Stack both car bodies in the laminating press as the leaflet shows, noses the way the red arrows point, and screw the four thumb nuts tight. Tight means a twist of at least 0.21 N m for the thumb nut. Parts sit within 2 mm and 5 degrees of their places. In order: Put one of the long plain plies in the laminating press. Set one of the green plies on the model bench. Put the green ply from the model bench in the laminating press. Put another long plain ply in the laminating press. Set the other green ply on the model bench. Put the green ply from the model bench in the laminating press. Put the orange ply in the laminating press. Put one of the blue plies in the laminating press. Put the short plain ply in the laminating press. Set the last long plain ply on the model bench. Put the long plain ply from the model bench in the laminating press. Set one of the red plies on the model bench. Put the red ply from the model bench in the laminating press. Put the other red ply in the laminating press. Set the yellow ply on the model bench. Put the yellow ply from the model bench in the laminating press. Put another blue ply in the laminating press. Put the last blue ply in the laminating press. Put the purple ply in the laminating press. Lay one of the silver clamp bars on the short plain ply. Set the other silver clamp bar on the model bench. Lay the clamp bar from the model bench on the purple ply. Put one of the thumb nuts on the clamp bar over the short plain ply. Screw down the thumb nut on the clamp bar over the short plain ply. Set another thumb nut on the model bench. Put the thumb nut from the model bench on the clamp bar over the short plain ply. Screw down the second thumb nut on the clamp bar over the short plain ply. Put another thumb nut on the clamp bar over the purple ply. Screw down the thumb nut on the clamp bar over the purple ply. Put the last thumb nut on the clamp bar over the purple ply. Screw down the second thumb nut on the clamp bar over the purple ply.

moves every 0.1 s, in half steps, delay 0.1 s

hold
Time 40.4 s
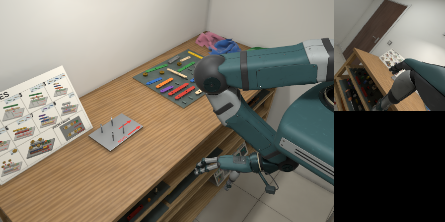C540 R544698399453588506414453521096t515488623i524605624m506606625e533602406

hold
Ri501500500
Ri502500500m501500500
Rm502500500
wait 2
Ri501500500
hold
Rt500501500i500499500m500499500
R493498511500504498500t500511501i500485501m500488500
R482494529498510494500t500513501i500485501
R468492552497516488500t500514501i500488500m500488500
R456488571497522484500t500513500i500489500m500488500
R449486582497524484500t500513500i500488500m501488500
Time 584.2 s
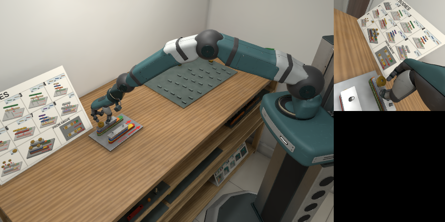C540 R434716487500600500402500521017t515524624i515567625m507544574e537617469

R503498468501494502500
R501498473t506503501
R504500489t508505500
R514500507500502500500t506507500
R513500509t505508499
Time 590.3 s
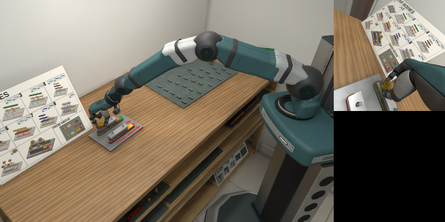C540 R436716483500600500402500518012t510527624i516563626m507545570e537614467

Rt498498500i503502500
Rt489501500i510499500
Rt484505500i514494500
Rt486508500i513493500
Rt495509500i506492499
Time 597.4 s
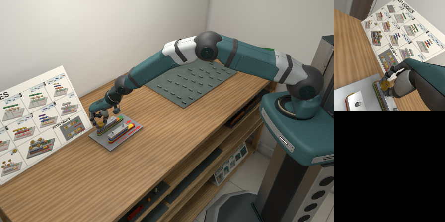C540 R436716483500600500402500518003t502533624i527558625m507545570e537614468

Rt516510497i494489496
Rt517511497i495488496
Ri496488496
Rt517513497
Rt510507498i500492497
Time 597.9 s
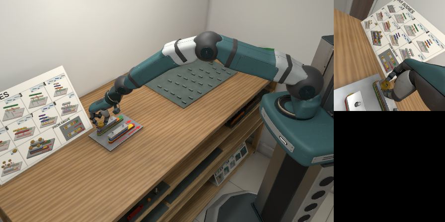C540 R436716484500600500402500518008t507530623i516562625m507545570e537614468

Rt509498500i500501499
Rt509493501i499506500
hold
hold
Rt500498500
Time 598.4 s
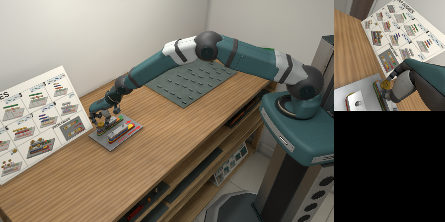C540 R436716483500600500402500518016t515524624i515567625m507545570e537614467

Ri501501500
R501500502t500501500i500501500
Rt500501500i500501500m500500502
Ri500501500m499500502
Ri500501500m499500502
R499498498502498499500t500498500i500503500m500500502
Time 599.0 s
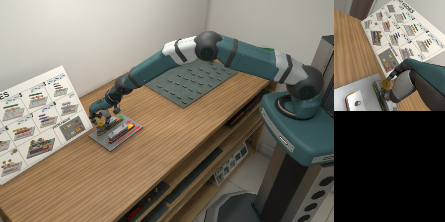C540 R436716483500600500402500519018t516524624i515569625m507545571e537614468

R501498497504494500500
R501500497507490501500
R501500497509488500500m500499501
R499500498509488500500
R499500498509488500500
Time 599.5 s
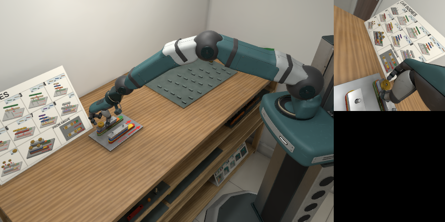C540 R437716483500600506401499511021t516522624i515572625m507544574e538613467

R501500497509488500500
R502500499509488500500
R502502499509488500500
R501502497509488500500
R501500497509488500500
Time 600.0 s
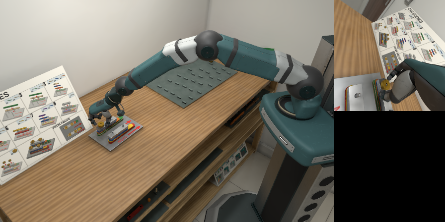C540 R437716483498599514400498500021t516522624i515572625m507544574e538613467

R499500498509488500500
R499500498509488500500
R501500497509488500500
R502500499509490500500
R502500499509490500500
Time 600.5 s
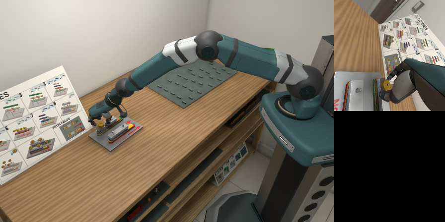C540 R437716483496598522401499489021t516522624i515572625m507544574e538613466

R501502497509488500500
R501500497509488500500
R501500497509488500500
R501500497509488500500
R502500499507492501500
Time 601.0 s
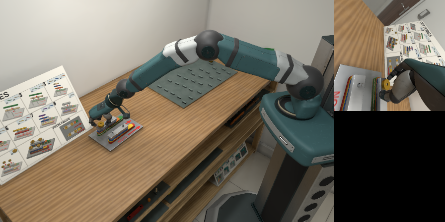C540 R437716483493595529402500479021t516522624i515572625m507544574e538612465

R500500500
hold
hold
hold
Rt500504500i500495500
hold
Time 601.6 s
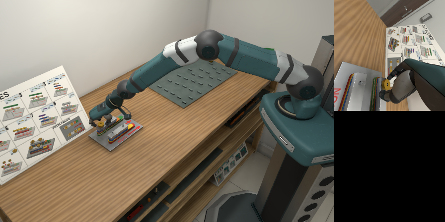C540 R437716483492595531403500476020t516523624i515571625m507544574e538612465

Ri500495500
Rt500503500i500495500
Rt500503500i500497500
Rt499499500
Rt500507498i501491497m500500499
Rt501515496i502483495m500500497
Rt502521494i504478492
Rm500500497
Rt502520494i503478492m500500497
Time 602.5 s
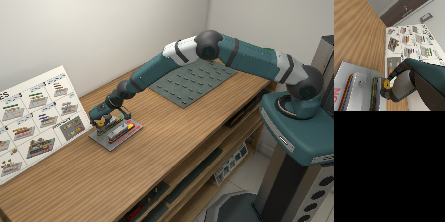C540 R437716483492595531403500476011t515528624i515565625m507544571e538612465

Rm500500497
Rm500500497
hold
R500500500496504500500m500500497
R500498500488516497500
R499498503479526496500m500500497
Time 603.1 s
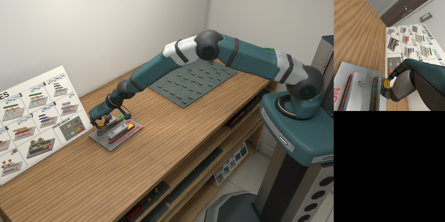C540 R437716483493595530403500478011t515528624i515564625m507544566e538612465

R499498503476530495500t503518495i504481494m500501498
R499498503477532497500t504520494i504479493m500501498
R500498504476532500500
R500498504477534502500
R500498504477534502500
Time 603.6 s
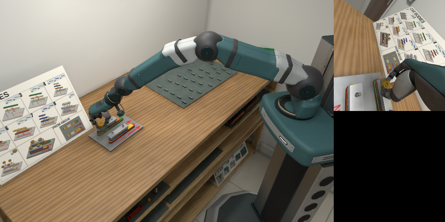C540 R437716483500600509400500507011t513528624i517564625m507545563e537614467

R502500505477534504500
R502500505476534504500t506514496i500486495
R502500505476534506500t508516495i501484494
R504500505477532508500t508518495i501482494
R505500506478532510500t509521493i503481493
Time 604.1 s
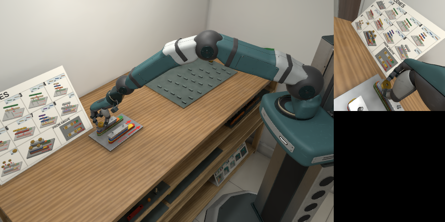C540 R436716483496599490406500534011t512528624i516563625m507545563e538613468

R505500506478530510500
R505500506479530512500
R505502506479528512500t510520494
R505500506484522509500
Rt512520494i501480492
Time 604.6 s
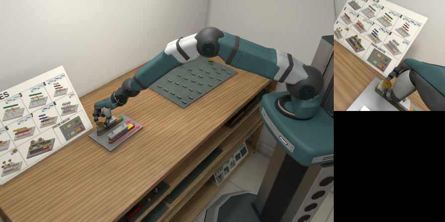C540 R437716483480594473419500559010t510529623i518564625m507545563e539611469

R502500505498504501500
Rt513520494
hold
Rt508510498i501489497
Rt499500500i501500500
Rt500498500i500502500
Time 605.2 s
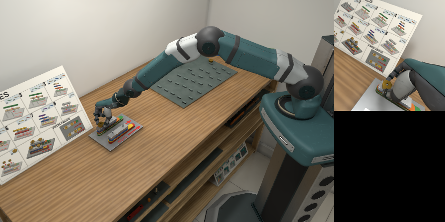C540 R437716483478593472421500561011t510529623i516564625m507545563e539611469

Rt500496500i500504500
Rt502492500i499507499m500499503
Rt504493501i499507500m500499507
Rt504496501i499504500m500498507
Rm499500506
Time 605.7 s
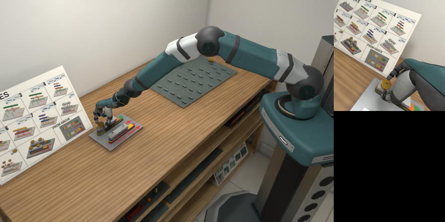C540 R437716484478593472421500561022t512521624i516573625m507544568e539611469

Rt502500500m499500505
hold
R498488501
R498464505502498499500
R493456527511492495500
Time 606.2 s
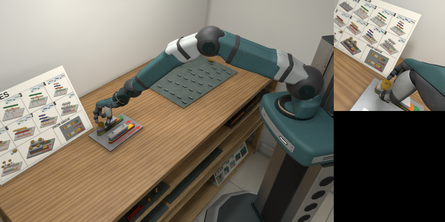C540 R437715484478593472421500561023t515520624i516573625m506543573e539610469

R480468564522480490500m500500501
R472488589530472484500
R468498600534466483500
R472500589530468484500
R479502575525474487500
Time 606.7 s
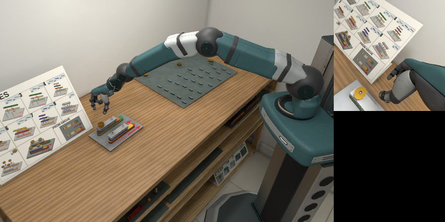C540 R433709501492599488411499545023t515520624i516574625m506543574e539616475

R487502550516482493500
hold
R498498505
hold
hold
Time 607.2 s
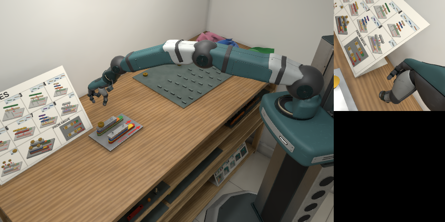C540 R430709512500600500405500533023t515520624i516574625m506543574e538628480

B500500497
B500500489
B500500477
R501500502 B500500464
R502500504 B500500453
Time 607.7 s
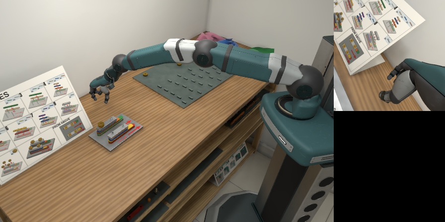C540 R432709519500600500407500536023t515520624i516574625m506543574e539628482

B500500443
R501500502 B500500435
B500500429
B500500424
R501500502 B500500420
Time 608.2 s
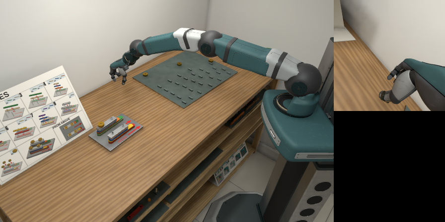C540 R453709565500600500418500557023t515520624i516574625m506543574e549628507

R501500502500500500500 B500500418
B500500420
B500500424
B500500428
B500500434
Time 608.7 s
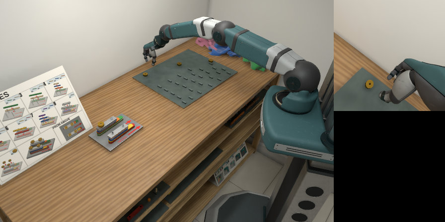C540 R488709608500600500435500576023t515520624i516574625m506543574e563628525

B500500443
R498500499 B500500453
B500500463
R498500499 B500500475
R498498499 B500500488
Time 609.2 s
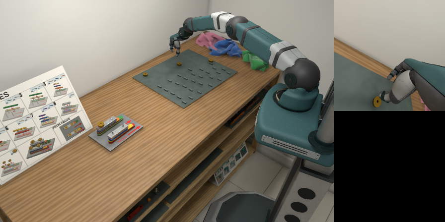C540 R522709634500600500452500588023t515520624i516574625m506543574e579628538

R497498497
hold
R500500500
hold
hold
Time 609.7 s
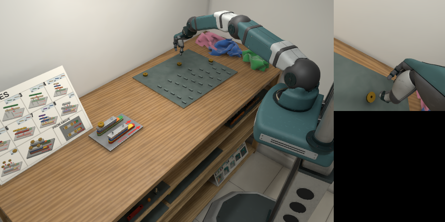C540 R523709635500600500453500588023t515520624i516574625m506543574e580628538

hold
R503514493
R508532486
R511546479
R511550479
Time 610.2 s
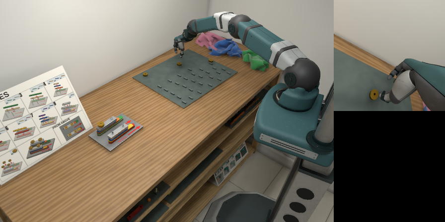C540 R524714633500600500453500588023t515520624i516574625m506543574e580627538

R507548483
R504542491
R502534496
R501528498
R500516500500498500500
